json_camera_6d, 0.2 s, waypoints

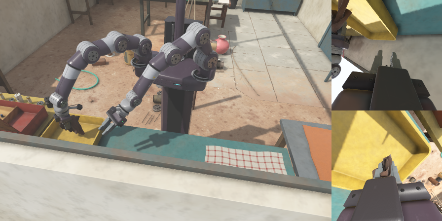R -560 84 1235, -17 61 77, -60 -69 41, 19. L -309 100 1088, -69 71 11, 62 66 -42, 26. Base. Camera 1032, 3 -73 -68
{"right": {"position": [-0.560, 0.084, 1.235], "rotation": [-0.783, 0.389, -0.486, -0.597, -0.688, 0.412], "gripper": 0.019}, "left": {"position": [-0.309, 0.100, 1.088], "rotation": [0.372, 0.225, 0.900, 0.618, 0.664, -0.421], "gripper": 0.026}, "base": [0.000, 0.000, 0.000]}

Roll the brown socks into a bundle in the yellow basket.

{"right": {"position": [-0.579, 0.070, 1.269], "rotation": [-0.742, 0.432, -0.513, -0.613, -0.746, 0.260], "gripper": 0.011}, "left": {"position": [-0.294, 0.112, 1.081], "rotation": [0.438, 0.123, 0.890, 0.664, 0.623, -0.413], "gripper": 0.031}, "base": [0.000, 0.000, 0.000]}
